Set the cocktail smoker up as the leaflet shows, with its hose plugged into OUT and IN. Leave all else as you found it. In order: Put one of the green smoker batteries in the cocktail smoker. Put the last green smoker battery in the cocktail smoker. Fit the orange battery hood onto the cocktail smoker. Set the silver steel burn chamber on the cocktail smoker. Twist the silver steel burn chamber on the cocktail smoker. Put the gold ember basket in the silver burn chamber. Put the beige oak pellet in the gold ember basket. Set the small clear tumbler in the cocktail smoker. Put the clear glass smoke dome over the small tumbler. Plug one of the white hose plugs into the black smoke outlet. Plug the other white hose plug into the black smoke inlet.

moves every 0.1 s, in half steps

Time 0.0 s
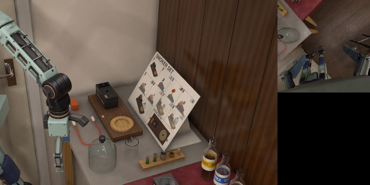C534 R443743515500600501500501400138e379631558

hold
B504499505
B513496517
B526493534
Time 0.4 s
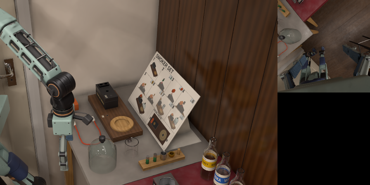C534 R446742516501600501502501400138e381631558

B538490549
B546488559
B551487566
B552487568
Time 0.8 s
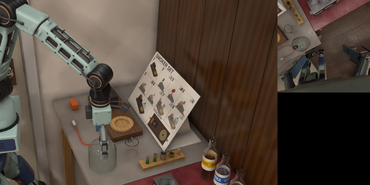C534 R479743533500600501522501402138e403631560

B549488564
B542489555
B532492542
B520495527
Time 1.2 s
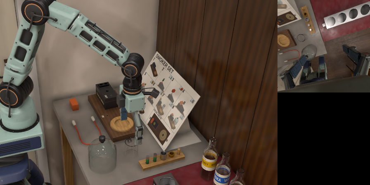C534 R501743550499600501537501407138e424631566

B508498512
hold
hold
hold
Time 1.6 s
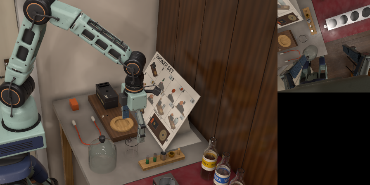C534 R502743552500600501538501407138e426631567

hold
hold
hold
R515528523500500500460
R529558546500500500460
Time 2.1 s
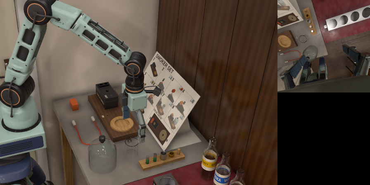C534 R503745553500600501537501407136e428632567

R537574558498498501460
R538578560498498499460
R536580561499500498460
R535582559499500498460
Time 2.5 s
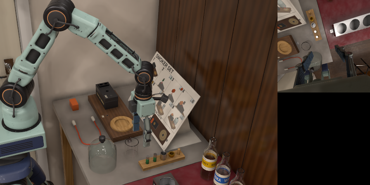C534 R511762566499600500538500407083e441638570

R533588553499498498460
R529590546499498498463
R519584530
R511574518
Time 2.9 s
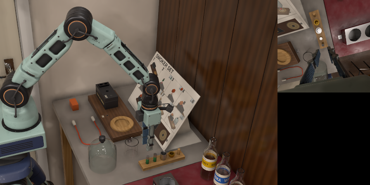C534 R517781576499600499539499408032e455649575

R504544507
hold
R499498498502500499500
hold
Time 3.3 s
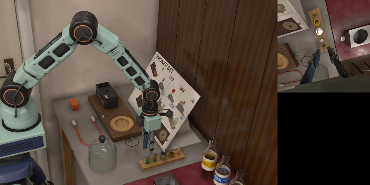C534 R518787577500600500539500408032e458652575

R500500500
R501502502
R500518500
R502536499
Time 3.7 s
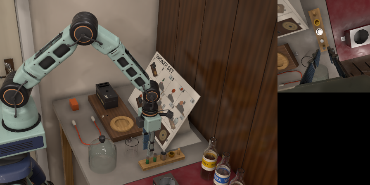C534 R518788577500600500539500408032e459653575

R504544499
R504540499
R502530499
R499518498
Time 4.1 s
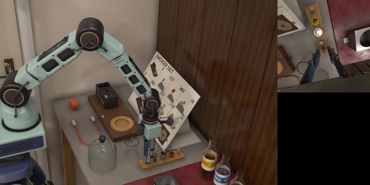C534 R518797577500600500539500408032e464658575

R500508500
hold
hold
R500500500500500500477
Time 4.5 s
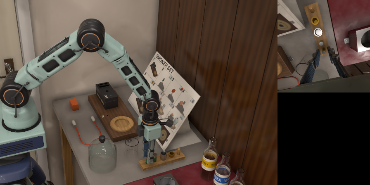C534 R518798577500600500539500408032e464658575

hold
hold
hold
hold
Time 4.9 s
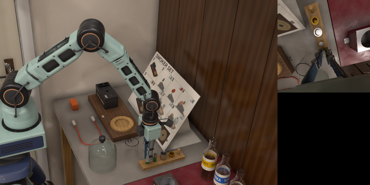C534 R518798577500600500539500408013e464658575

hold
R500496500500500500495
R500478500
R499458502
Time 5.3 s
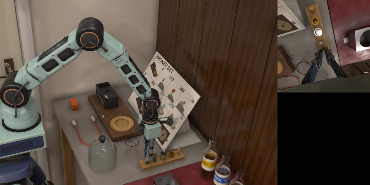C534 R518795577500600500539500408013e463657575

R495436512
R489426526
R477426552
R467438574
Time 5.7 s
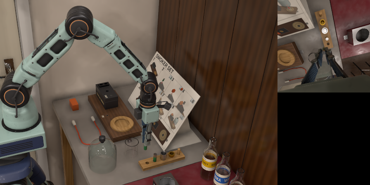C534 R515780585500600500539500408013e454648577

R463448589
R460462594
R459470599
R459478599
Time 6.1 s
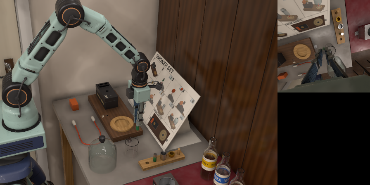C534 R506771606500600500539500408013e445642586

R459482599
R458486601
R458488601
R460490601502500499500
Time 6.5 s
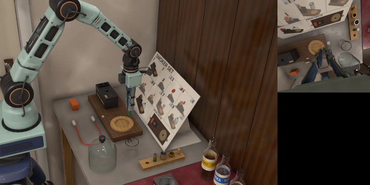C534 R498768628500600499539500408013e440640595

R458490601
R456492604
R456494604
R458496603
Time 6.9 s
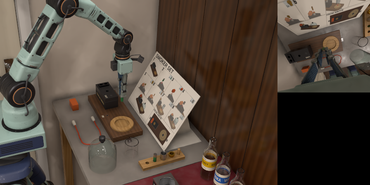C534 R490767648500600500539500408013e436642604

R459496599
R458494601
R456496602
R458496601
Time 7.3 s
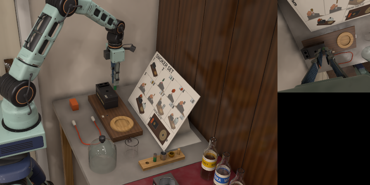C534 R479766673500600499539500408013e434646615

R458498601
R459500599
R463504589
R468510573
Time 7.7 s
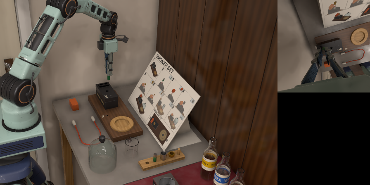C534 R471766694500600499539499408013e432653627

R483522542
R496530514502500499500
R502522499
hold
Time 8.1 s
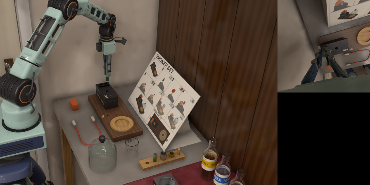C534 R470771697500600500539500408013e432657631

hold
hold
R492502488
R488504478
R491502484
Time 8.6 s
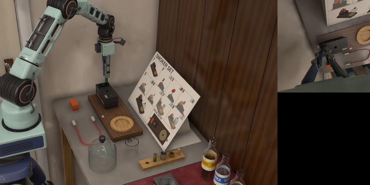C534 R469771696500600500539500408013e431655630

hold
hold
hold
R500506500
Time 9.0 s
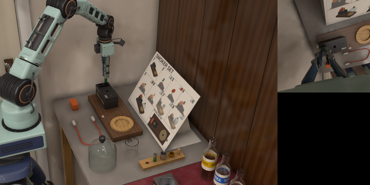C534 R468771694500600500539500408013e431654629

R500514500
R500522500
R498524501
R500526500
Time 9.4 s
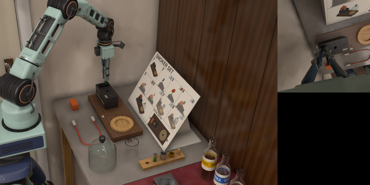C534 R468776694500600500539500408013e432656631

R500530500
R500526500
R500516500
R500506500
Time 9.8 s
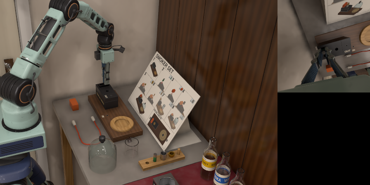C534 R468781694500600500538500408013e433658632

hold
hold
R500504500500500500515
hold
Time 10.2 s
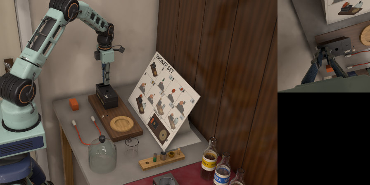C534 R468781694500600500538500408017e433658632

hold
hold
hold
hold
R500486500
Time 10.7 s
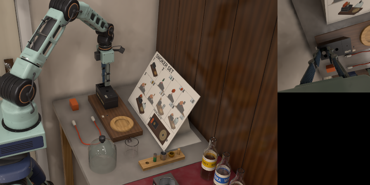C534 R468781694500600500538500408028e433659632

R500464500
R506452486500500500504
R522456461
R536472434
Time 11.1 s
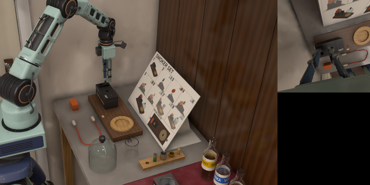C534 R470773690500600500539500408032e432653627

R545486415
R549496407
R549500407
R549504407498498501500
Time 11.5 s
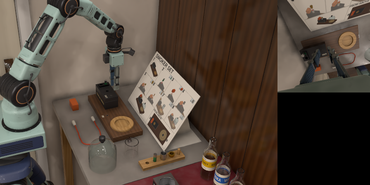C534 R480771671500600501539500408032e435647617

R550506405
R550508405
R551506407
R549508409
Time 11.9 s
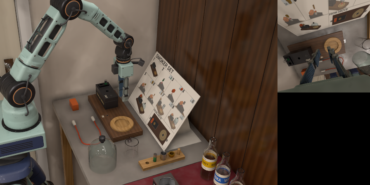C534 R492772648500600500539500408032e439644607

R550510405
R550510405
R549510407
R549512407
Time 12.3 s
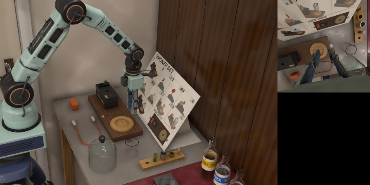C534 R502775627500600501539500408032e444644598

R549512407
R551514407
R550516405
R549518407
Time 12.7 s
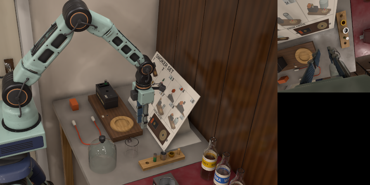C534 R513778606500600501539501408032e451647589

R548520410
R548524410498500501500
R549532409
R541540424
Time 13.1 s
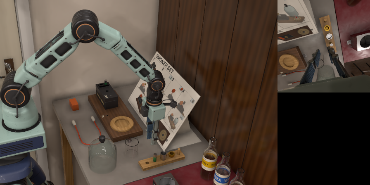C534 R523784586499600500539501408032e459653580

R531548441499498498500
R519540464
R508520485
hold
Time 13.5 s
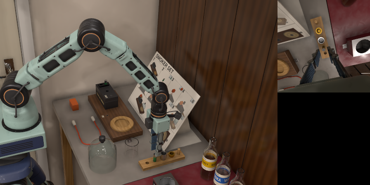C534 R526791580500600500540500408032e464658575

hold
hold
R499522502
R499540502
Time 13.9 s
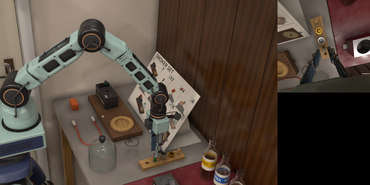C534 R526794580500600500540500408032e465659576

R501538502
R502520499
hold
R500502500
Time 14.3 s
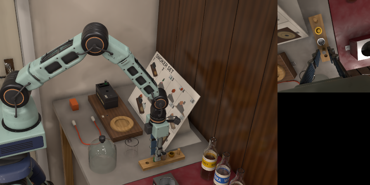C534 R526798580500600500540500408032e467662576

R500500500500502500477
hold
hold
hold
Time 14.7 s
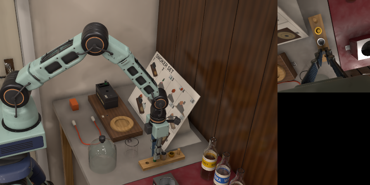C534 R526798580500600500539500408014e467662576

hold
hold
R500496500500500500495
R500478500500500500504
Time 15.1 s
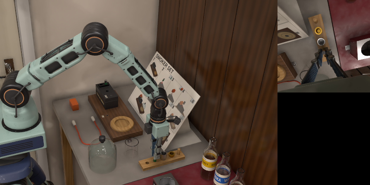C534 R526797580500600500539500408013e467662576

R497460505
R483456528
R467462555
R456468574
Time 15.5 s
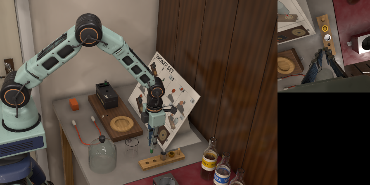C534 R522788588500600500539500408013e462656579

R450470582
R448472587
R448474587
R448476587
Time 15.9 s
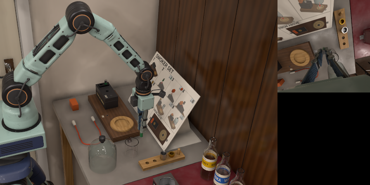C534 R511782607500600500539499408013e453649589

R448476587
R448478589
R448478587
R448478587
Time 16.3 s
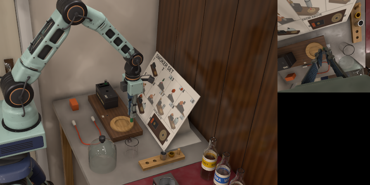C534 R499777627500600499539500408013e445645597

R446476590
R449478587502500499500
R448478589
R448480587
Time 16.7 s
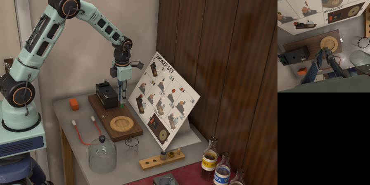C534 R488772647500600500539500408013e438643605

R448480589
R448482587
R446482590
R446484590
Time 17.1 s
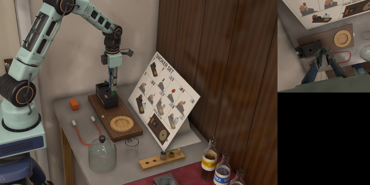C534 R478769664500600500539500408013e432643613

R448484589
R446486590
R447492585
R454504575
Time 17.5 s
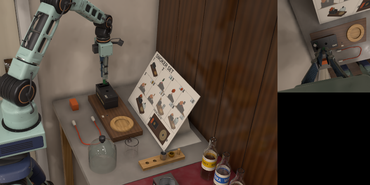C534 R465766686500600499539499408013e428647622

R465516560
R481528534
R495532512
R500520500
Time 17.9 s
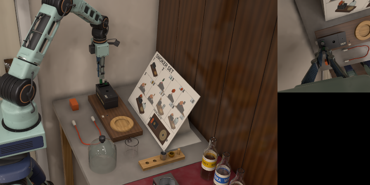C534 R462772692500600499539500408013e427651628

R499506498
hold
hold
R502504499501500502500
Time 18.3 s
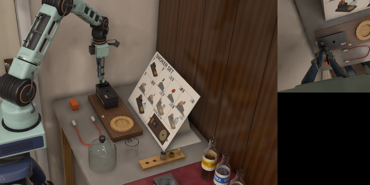C534 R462772692500600500539500408013e428651628

R502508499
R502516499501500502500
R500522500
R500528500
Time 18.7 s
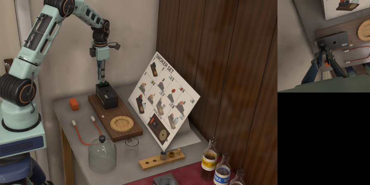C534 R462776692499600500539501408013e429653629

R500530500
R500524500
R500518500
hold
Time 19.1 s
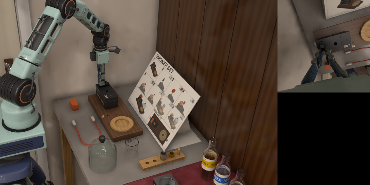C534 R462781692499600500539501408013e430655631

hold
R500502500500500500515
hold
hold
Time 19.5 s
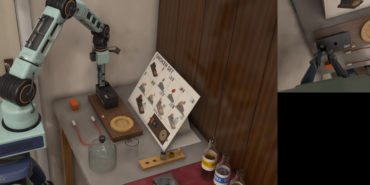C534 R462781692499600500539501408027e430655631

hold
R500494500
R500476500
R500458500500496500524
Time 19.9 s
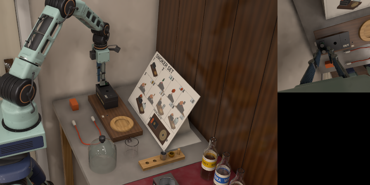C534 R462777692499600500540501408028e430654630

R495458497500470500500
R488468493498444501500
R478484487498432501500
R467496484500430500500
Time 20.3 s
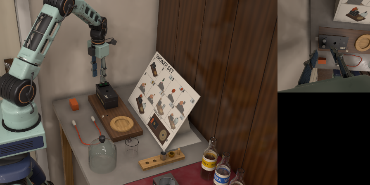C534 R459772690499600500568501427052e430650626

R450508479500430500500
R439518474499432498500
R429530470499430498500
R425538469500430500500
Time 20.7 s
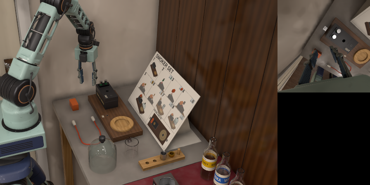C534 R444776684500600500598500479052e427647622

R434542471498432501500
R441544473498430501500e507506504
R450546479500434500500e513512509
R462548484500442500500
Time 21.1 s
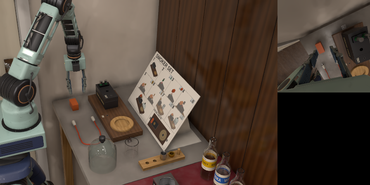C534 R432786679501600500595499530052e428647623

R472554489498464501500
R481556493
R490538494500498500500
hold
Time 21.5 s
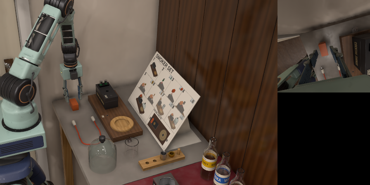C534 R428796677500600500591500540052e429652629

hold
hold
R500522500501502502500
R498544499
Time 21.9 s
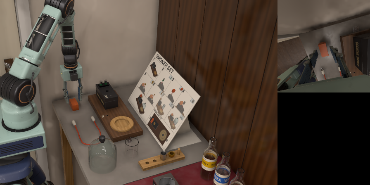C534 R428799677500600500592500540052e429653629

R498540499500502500500
R500522500500502500473
hold
R500502500
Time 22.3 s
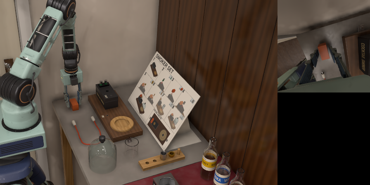C534 R428803677499600500592501539045e430657633

hold
hold
hold
R500498500
